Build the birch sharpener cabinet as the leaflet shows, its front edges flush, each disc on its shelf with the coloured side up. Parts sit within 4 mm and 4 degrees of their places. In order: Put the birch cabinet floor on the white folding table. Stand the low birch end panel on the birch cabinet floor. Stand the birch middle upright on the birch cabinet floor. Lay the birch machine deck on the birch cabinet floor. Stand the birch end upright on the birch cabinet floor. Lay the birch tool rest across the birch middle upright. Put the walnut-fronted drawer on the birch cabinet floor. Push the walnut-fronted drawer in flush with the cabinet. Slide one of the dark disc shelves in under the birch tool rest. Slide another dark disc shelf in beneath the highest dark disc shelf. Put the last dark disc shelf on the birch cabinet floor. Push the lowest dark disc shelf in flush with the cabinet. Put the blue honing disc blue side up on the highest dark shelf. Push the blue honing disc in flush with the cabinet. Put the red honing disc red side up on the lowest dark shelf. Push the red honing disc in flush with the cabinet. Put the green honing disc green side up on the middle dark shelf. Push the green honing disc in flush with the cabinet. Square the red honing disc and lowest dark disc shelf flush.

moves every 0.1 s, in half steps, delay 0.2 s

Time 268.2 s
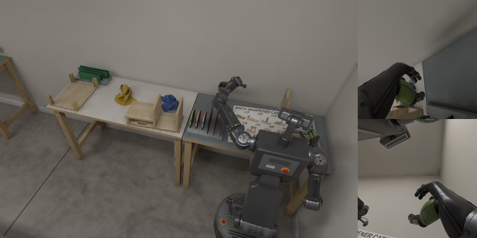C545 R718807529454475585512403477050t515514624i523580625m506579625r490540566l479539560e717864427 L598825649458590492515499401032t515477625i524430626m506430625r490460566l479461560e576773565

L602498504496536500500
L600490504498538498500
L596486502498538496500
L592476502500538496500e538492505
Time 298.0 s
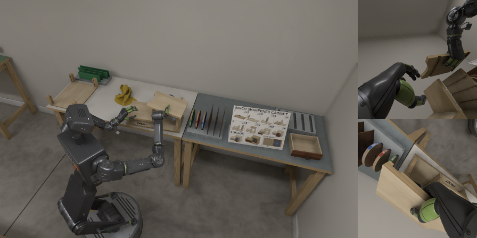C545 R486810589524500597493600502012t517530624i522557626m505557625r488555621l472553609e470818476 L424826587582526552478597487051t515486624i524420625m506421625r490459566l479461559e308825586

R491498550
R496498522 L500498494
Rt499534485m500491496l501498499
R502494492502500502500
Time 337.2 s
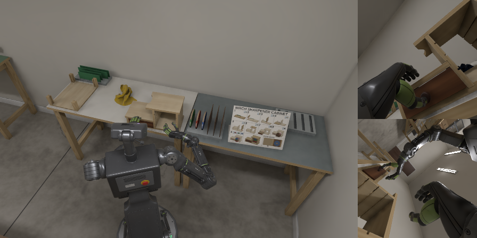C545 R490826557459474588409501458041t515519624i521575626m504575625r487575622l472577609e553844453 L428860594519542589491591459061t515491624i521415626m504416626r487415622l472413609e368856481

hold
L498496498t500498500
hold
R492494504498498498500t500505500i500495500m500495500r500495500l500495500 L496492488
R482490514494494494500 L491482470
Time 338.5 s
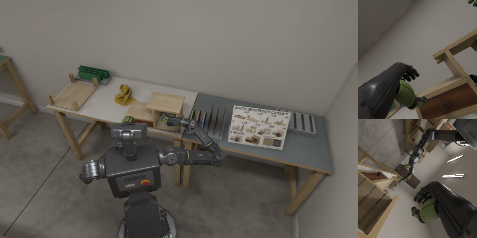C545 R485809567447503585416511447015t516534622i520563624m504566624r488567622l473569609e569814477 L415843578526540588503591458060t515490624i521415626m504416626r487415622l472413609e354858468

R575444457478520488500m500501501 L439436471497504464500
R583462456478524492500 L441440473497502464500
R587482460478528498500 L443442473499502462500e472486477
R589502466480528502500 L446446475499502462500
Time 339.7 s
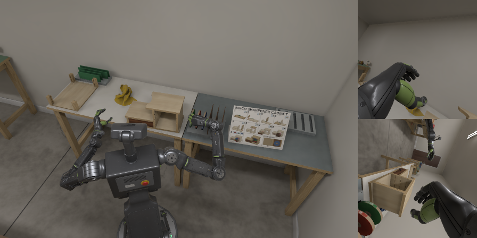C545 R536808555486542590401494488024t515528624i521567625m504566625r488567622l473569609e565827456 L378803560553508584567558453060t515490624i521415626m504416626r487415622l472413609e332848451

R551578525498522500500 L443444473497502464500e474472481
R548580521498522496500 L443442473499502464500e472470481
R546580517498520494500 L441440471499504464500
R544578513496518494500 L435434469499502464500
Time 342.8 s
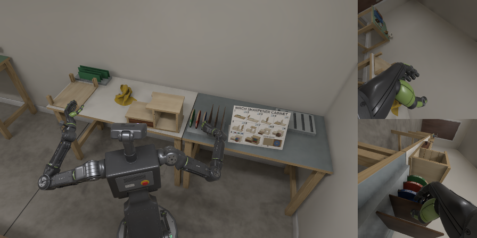C545 R565853579518546587403496523024t515528624i521567625m504566625r488567622l473569609e560836462 L343766544550474582585500448060t515490624i521415626m504416626r487415622l472413609e314824437

hold
hold
hold
hold
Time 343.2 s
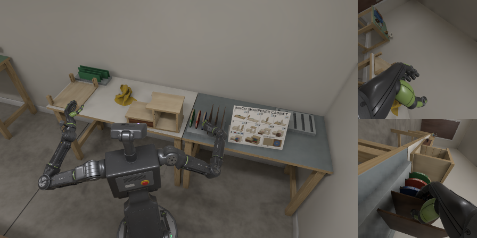C545 R566855583518546587403495523024t515528624i521567625m504566625r488567622l473569609e560836467 L343766544550474582585500448060t515490624i521415626m504416626r487415622l472413609e314824437

Rt500505500i500496500m500495500r500495500l500495500
hold
Ri500496500m500495500r500495500l500495500
Rt500504500i501496500m500495500r500495500l500494500
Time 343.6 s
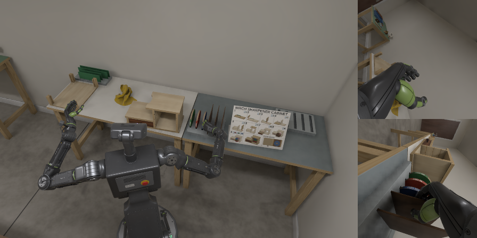C545 R566855583518546587403495523020t515530624i521565625m504564626r487565622l472567609e560836467 L343766544550474582585501448060t515490624i521415626m504416626r487415622l472413609e314824437

Ri501496500m500495500r500495500l500495500
Rt500503500i500496500m500494500r500495500l500494500
Rt500503500i500496500m500494500r500495500l500494500
Rt500504500i500496500m500494500r500495500l500494500
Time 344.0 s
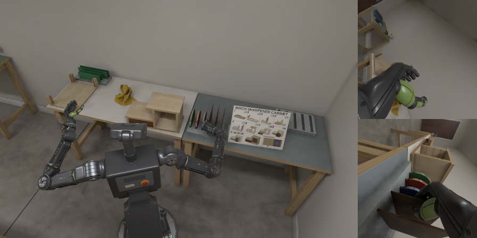C545 R566855583518546587403495523009t515534624i521560625m504558626r487558622l473560609e560836467 L343766544550474582585501448060t515490624i521415626m504416626r487415622l472413609e314824437

Rt500504500i500495500r500495500
Rt500499500i500495500m500499499
Ri500495500r500499500
Rt501509497i500497498m500496498r500498499l500496500
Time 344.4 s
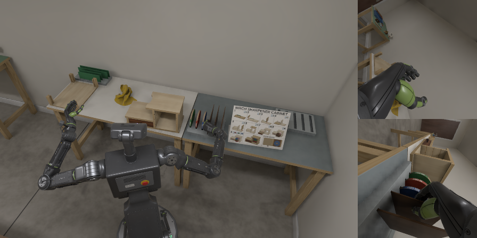C545 R566855583518546587403495523003t515536625i521555625m504553626r487553622l472554609e560836467 L343766544550474582585501448060t515490624i521415626m504416626r487415622l472413609e314824437

Rt502523491i499492495m501493497r501496498
Rt504535484i498486492m501490495r501495498
Rt505536482i498485493m501490495r501495498l501497499
Rm500490495
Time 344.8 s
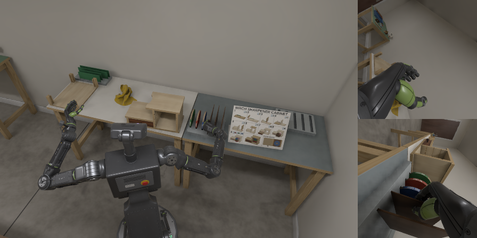C545 R566855583518546587403495523000t515537624i521551624m504551625r488551622l472551610e560836467 L343766544550474582585501448060t515490624i521415626m504416626r487415622l472413609e314824437

hold
Ri495487493
hold
R498494498l501498499
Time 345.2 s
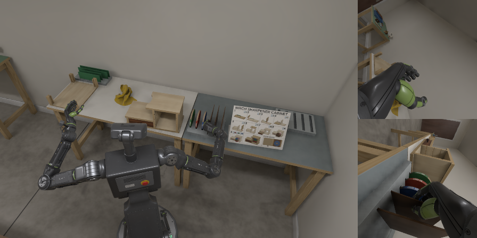C545 R566855583518546587403496523000t516537624i526550624m502550625r488551621l472550610e560836467 L343766544550474582585501448060t515490624i521415626m504416626r487415622l472413609e314824437

R498478498
R496460500
R496452498500498496500
R496456498500494494500i495486493m503490495l502497499
R498472498498490490500
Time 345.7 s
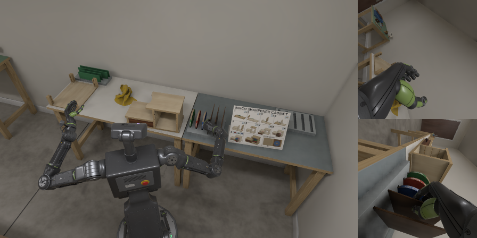C545 R566851583518547587403496523000t515537624i525550624m502550625r488551622l472550609e562834466 L343766544551474582585501448060t515490624i521415626m504416626r487415622l472413609e314824437

R500488496498488488500i496483491m502489493l500499500
R498484488498488486500t502531484i500481491m500489494
R494472476498488488500
R487450458t499530484i499479490
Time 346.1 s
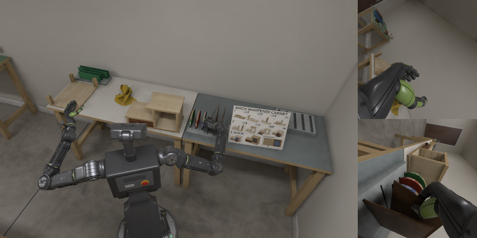C545 R566845583515547587401503516000t518541623i519555625m506550625r488547620l474548609e564829468 L343766544550474582585501448060t515490624i521415626m504416626r487415622l472413609e314824437

R483434440500498498500
R477436424500500498500t498530484r500498499
R474448414
R472464407t497529485m498489493
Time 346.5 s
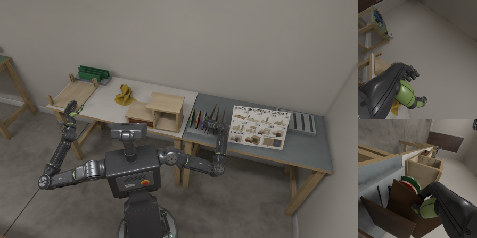C545 R564835574513547587401508510000t519541623i520555625m508551626r488547620l473548609e565828462 L343766544551474582585501448060t515490624i521415626m504416626r487415622l472413609e314824437

R470480401
R472490403
R474494412500500500500
R479496432
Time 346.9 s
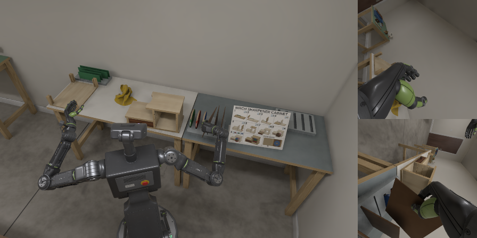C545 R558827554513547587401509510000t519541623i519554625m508550625r488546619l473548609e561832448 L343766544550474582585501448060t515490624i521415626m504416626r487415622l472413609e314824437

R483498454
R492498478500500500500t496529485m497488493
hold
R500498500
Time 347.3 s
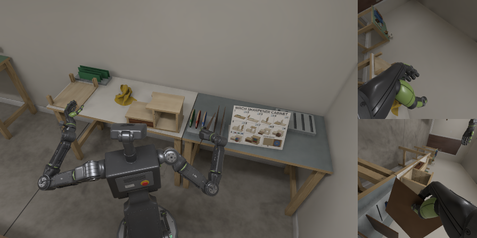C545 R553826539513547587401509510000t519541623i519554625m508550625r488546619l473548609e554837436 L343766544550474582585501448060t515490624i521415626m504416626r487415622l472413609e314824437

hold
Rt495529484i500480490m497488492 L496500496
L484500480494500502500
L471498465488500506500
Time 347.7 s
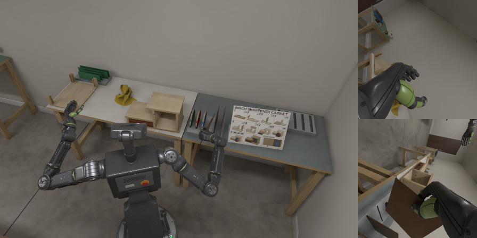C545 R553827538513547587401509510000t519541623i519554625m508550625r488546619l473548609e553837436 L343766544550474582585501448060t515490624i521415626m504416626r487415622l472413609e314824437

Rt494530485i498481491m498487492 L465494453484500510500e495460432
L463494449478500514500e503486446
L459494447474500517500e507502462
Ri498482491m501489493r501497499 L455492443472500519500
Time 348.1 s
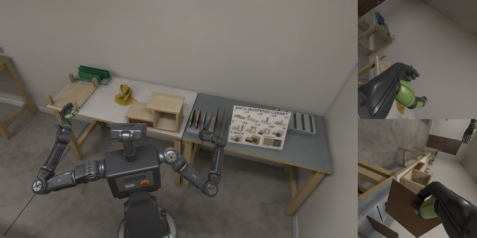C545 R553826538513547587401509510000t519540623i522554625m506550625r488547620l473548609e553837436 L337766537551483584585500448060t515490624i521415626m504416626r487415622l472413609e313817425

L451492437470500521500
Rt493529484i498481491 L451492433468500521500
L453492437472500517500
L461494451482500512500
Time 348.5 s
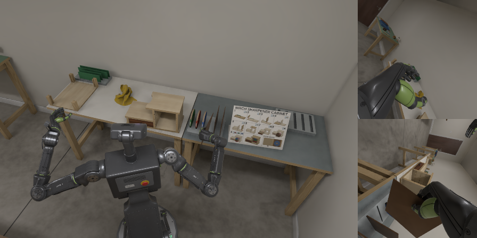C545 R553826538513547587401509510000t518541624i521554625m503550625r488547620l473548609e554837436 L327766524552508585586500448060t515490624i521415626m504416626r487415622l472413609e314818418

L475498468490500508500
L490498486
Rt492529485r500497498 L496498498498500500500
R500500502
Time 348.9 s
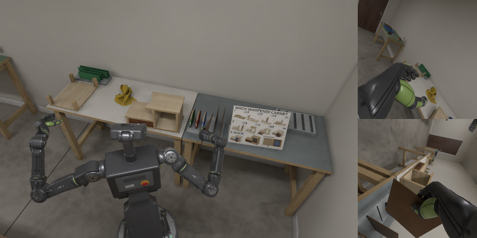C545 R553826538513547587401509510000t518541623i521554625m502550625r488547620l473548609e554837436 L319766512550525583585501448060t515490624i521415626m504416626r487415622l472413609e315818418

hold
hold
Rt491529485
L500498504
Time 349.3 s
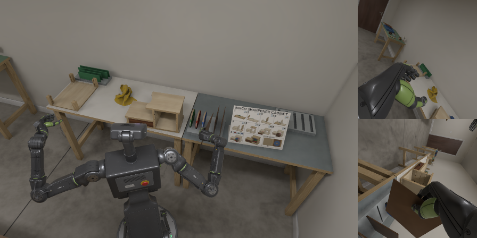C545 R553827538513547587401509510000t518540624i521554625m502549625r488546620l473548609e554837436 L319766512550526582585500448060t515490624i521415626m504416626r487415622l472413609e315818418

L500498506
hold
hold
hold
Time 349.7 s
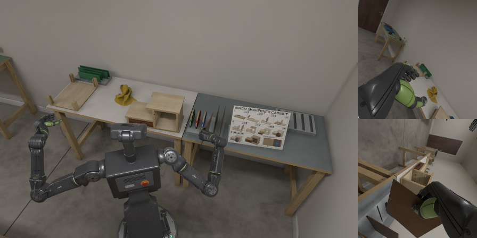C545 R553827538513547587401509510000t517540624i521554625m502549625r488547620l473548609e553837436 L319766512550526583585500448060t515490624i521415626m504416626r487415622l472413609e314818418

Rt491529484r501496498 B501501499
B503505496
R498498502 B506511491
B510517486
B514523481
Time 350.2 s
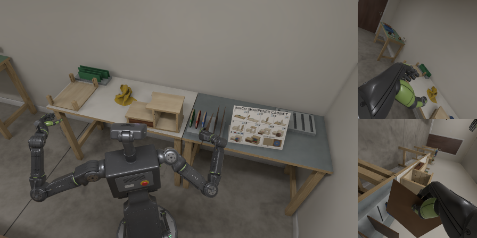C545 R553827538514547587401508511000t517540624i521554625m502549625r488546620l473548609e553837436 L319765514551526582585501447060t515490624i521415626m504416626r487415622l472413609e313817419

B518528477
B522533472
B524538468
B527543464
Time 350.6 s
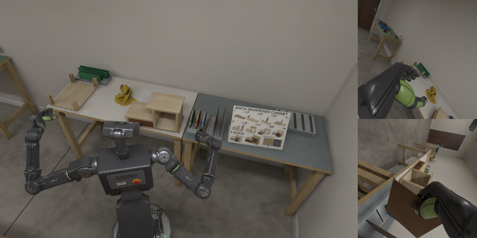C545 R546826535519547586402509517000t517540624i521554625m502549625r488546620l473548609e542837433 L311766525556526579582500442060t515490624i521415626m504416626r487415622l472413609e302818429

Rm503488493 B530546461
B533550458
B535553455
B536555453
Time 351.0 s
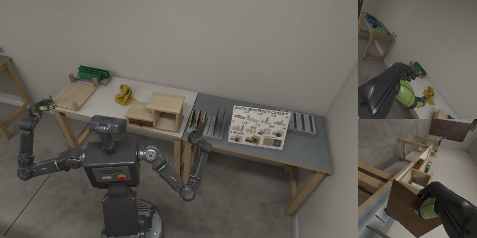C545 R533827529530547583405509530000t517540624i521554625m503549625r488546620l473548609e513837429 L298765551566526571573500432060t515490624i521415626m504416626r487415622l472413609e275817460

B538557451
L500500502 B538558451
Rr501495497 B539559450
B539559450
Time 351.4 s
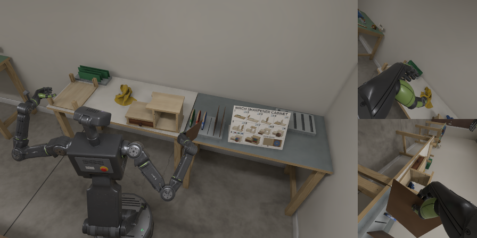C545 R519826526541547578410509542000t517540624i521554625m503549625r488546620l473548609e490837429 L289766578574526562564500423060t515490624i521415626m504416626r487415622l472413609e257817485

B540559449
B539558450
B538557451
B536555454
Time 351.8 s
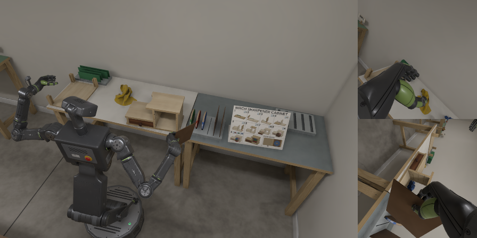C545 R502826525553547571417509555000t517540624i521554625m503549625r488546619l473548609e459837433 L283766612583526549551500414060t515490624i521415626m504416626r487415622l472413609e237817525

B534552456
B532549458
B529545461
B527541465
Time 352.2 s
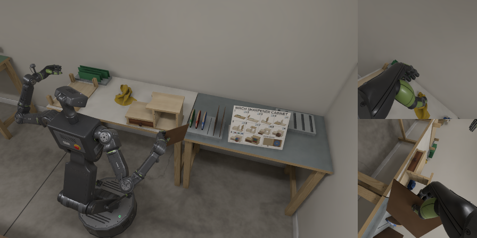C545 R486826526562547563426509567000t517540624i521554625m503549625r488546619l473548609e430837442 L281766643589526537538500408060t515490624i521415626m504416626r487415622l472413609e224818564

B524537469
B520533473
B517527477
B514522482
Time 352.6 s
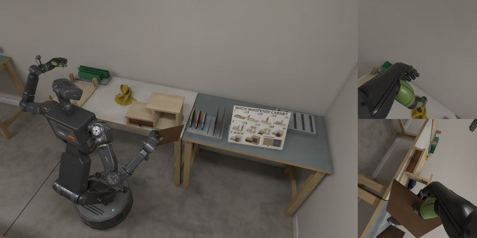C545 R475826529568547556433509574000t517540624i521554625m503549625r488546619l473548609e409837451 L284766666593526528529500404060t515490624i521415626m504416626r487415622l472413609e218817595

B510516487
B506510492
hold
hold
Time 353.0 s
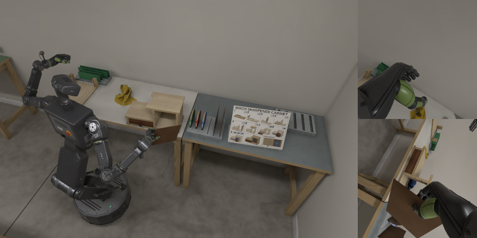C545 R470826530571547552437509577000t517540624i521554625m503549625r488546619l473548609e398837457 L286766678594526523523500403060t515490624i521415626m504416626r487415622l472413609e216817613

hold
hold
hold
hold
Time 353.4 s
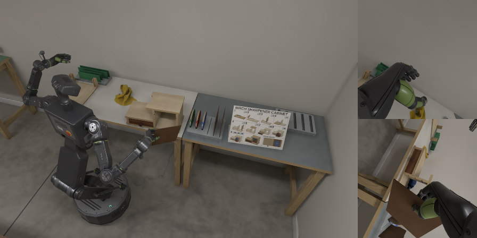C545 R470827529571547552437509577000t517540624i521554625m503549625r488546619l473548609e398837457 L286766677594526523523501403060t515490624i521415626m504416626r487415622l472413609e216817613

hold
hold
hold
R506498500496496494500
R512498500492490488500
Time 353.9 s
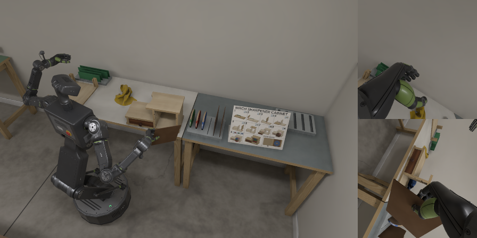C545 R470826530571547552437509577000t517540624i521554625m503549625r488546619l473548609e398837457 L286766677594526523524500403060t515490624i521415626m504416626r487415622l472413609e216818613

R516496500486484484500
R516496500482482480500
R512494504482480476500
R504494508481478474500
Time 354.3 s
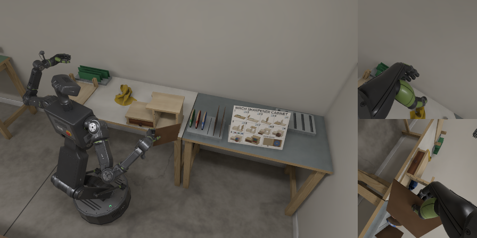C545 R472826530571545554433518572000t517540624i521554625m503549625r488546619l473548609e401835457 L286766677594526523524500403060t515490624i521415626m504416626r487415622l472413609e216818613

R500492510480480476500
R498492512480480476500
R498492512480478476500
R498492512482478476500
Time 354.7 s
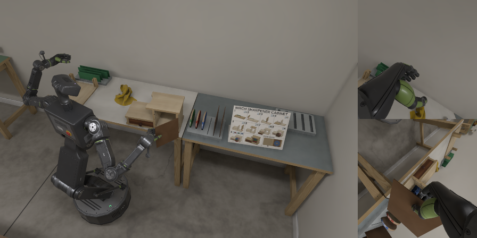C545 R473825531570540559428540557000t517540624i521554625m503549624r488546619l473548609e406831457 L286766677594526523524500403060t515490624i521415626m504416626r487415622l472413609e216818613

R498494512482478476500
R498494512480478476500
R498492512480478476500
R498492512482480476500
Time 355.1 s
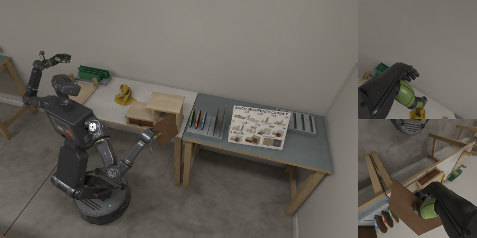C545 R473823534566537565430561537000t517540624i521554625m503549624r488546619l473548609e410828457 L286766677594526523524500403060t515490624i521415626m504416626r487415622l472413609e216818613

R498492512482478476500
R498492510482478476500t491531484i498483492e520502514
R498492510481478474500e520502516
R498492512482480476500e518492510
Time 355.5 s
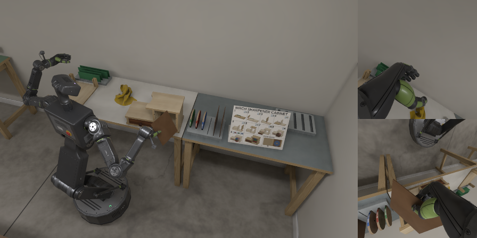C545 R472822536562535570438577516000t517540624i521554625m503549624r488545619l473548609e414824457 L286766677594526523524500403060t515490624i521415626m504416626r487415622l472413609e216818613

R498492512480480476500t492533482i495488494r501495497
R498490512480478476500t493534482i494491496
R498490512482478476500
R500492512482480476500i497486493
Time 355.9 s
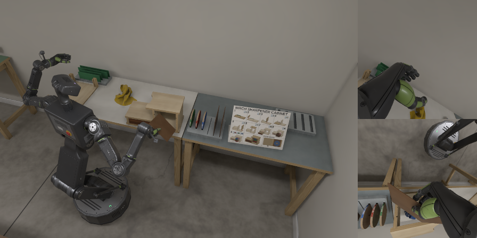C545 R471821539556535575453588494000t515537625i525551624m503549624r488547620l473548609e418823459 L286766677594526523524500403060t515490624i521415626m504416626r487415622l472413609e216818613

R500492512482480476500i499483492r501496498
R498490512482478476500
R498490512482478476500i501482492r501497498
R498490512482478476500i499484492
